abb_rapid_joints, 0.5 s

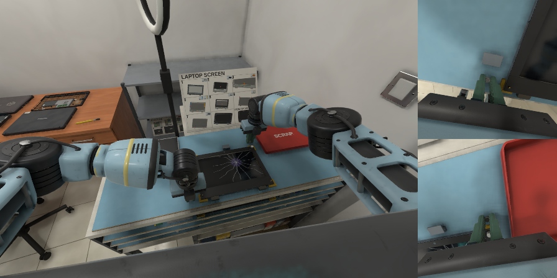R joints 90 19 -111 34 106 -69 9, 619 -291 30, 1 0 -100, 8 -100 0, 11. L joints 88 15 -107 100 -105 73 -86, 368 21 21, 1 1 -100, 8 -100 -1, 11. Torso joints 511. Base. Head -8 45. Camera 102 -11 589, 70 -10 -71, -14 -99 0
T_ROB_R: MoveAbsJ [89.7,18.8,-111.1,33.9,105.5,-68.7,9.1], vmax, fine, tool0;
T_ROB_R: g_MoveTo 11.0;
T_ROB_L: MoveAbsJ [87.8,14.7,-107.3,99.5,-105.2,72.8,-86.4], vmax, fine, tool0;
T_ROB_L: g_MoveTo 11.0;
Set_torso [510.8];
Set_base [0.0,0.0,0.0];
Set_head [-8.0,44.9];

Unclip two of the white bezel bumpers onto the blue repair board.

T_ROB_R: MoveAbsJ [89.0,18.4,-110.9,32.9,105.3,-68.3,8.6], vmax, fine, tool0;
T_ROB_R: g_MoveTo 26.0;
T_ROB_L: MoveAbsJ [87.7,14.7,-107.4,99.3,-105.4,72.7,-86.5], vmax, fine, tool0;
T_ROB_L: g_MoveTo 21.0;
Set_base [-0.1,0.0,0.0];
Set_head [-8.2,45.0];
